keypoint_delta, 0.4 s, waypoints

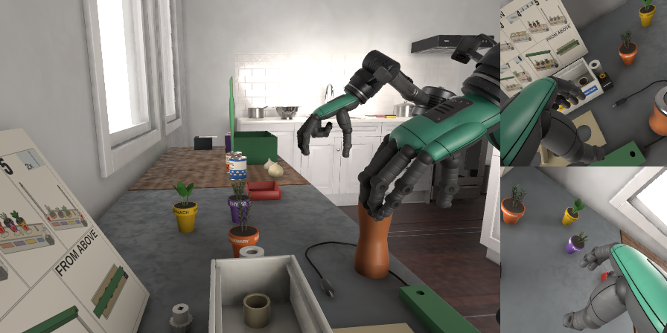R 175 117 754, -6 100 2, -99 -6 12, 77, tips 15 0 124, 24 90 126, 6 94 125, -10 40 66, -21 39 60. L 196 124 391, 1 97 23, 100 -2 3, 79, tips 15 0 124, 21 -94 126, 4 -94 125, -12 -94 122, -28 -95 107. Base. Camera 299, 0 20 98, 100 1 0

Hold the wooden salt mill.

R516466403461499489537502516t500518500i500488500m500481500r500500500l500500500 L495534475484461580528462589t500479500i500510500m500506500r500503500l500502501 B500500500
